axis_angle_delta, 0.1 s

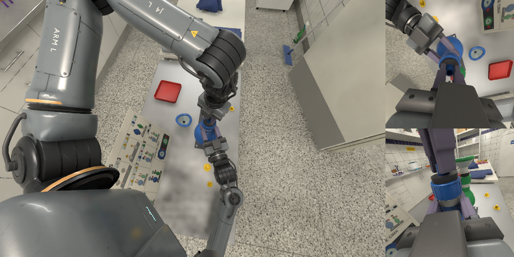R 406 183 953, 43 90 0, 90 -43 0, 47. L 406 183 1031, 0 0 -100, -17 99 0, 20. Base. Head 49 67. Camera 198 44 1506, 25 29 -92, 76 -65 0

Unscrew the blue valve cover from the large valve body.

right position: 0.0 0.0 0.0; rotation: -0.16 0.12 -0.98 0.1; gripper: 3.7
left position: 0.0 0.0 0.0; rotation: 0.00 0.00 1.00 27.0; gripper: 0.0
base: 0.0 0.0 0.0
head: -0.1 0.0
